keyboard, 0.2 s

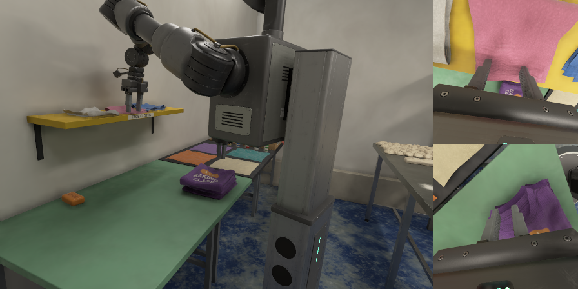R 43 348 1229, 0 100 0, 69 0 -73, 22. L -349 119 1080, -10 99 4, 39 0 92, 52. Base. Camera 467, 1 23 97, 100 -6 0

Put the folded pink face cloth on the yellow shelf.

L> r7 w1
